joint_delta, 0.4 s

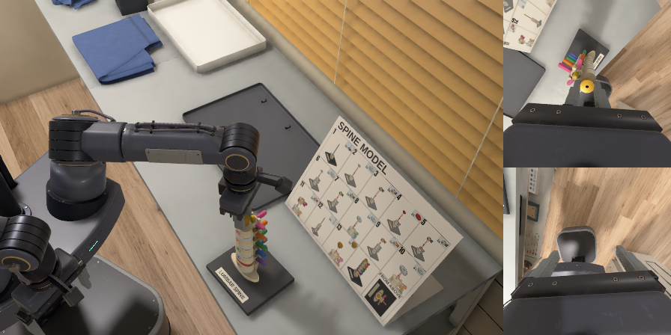R joints -20 8 3 104 -19 77 30, 369 -152 1042, 0 0 -100, 0 -100 0, 110. L joints -46 60 -90 66 44 93 163, 548 198 1043, 1 0 -100, 15 -99 0, 25. Torso joints 466. Base. Camera 918 -346 1981, -35 55 -76, 85 53 -1

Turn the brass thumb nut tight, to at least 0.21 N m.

R500500500500500499500500 L506448593497414465062475 B500500500
